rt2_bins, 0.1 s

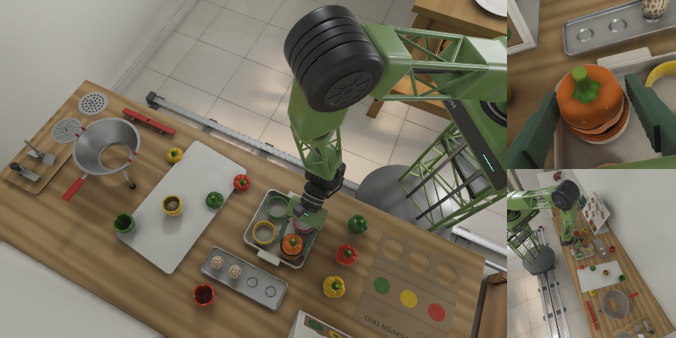R 738 195 47, 53 62 -58, 76 -65 -1, 70. Base. Camera 908 403 1055, -11 -43 -90, -97 24 1

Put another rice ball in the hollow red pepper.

0 128 128 134 128 128 128 83 128 128 128
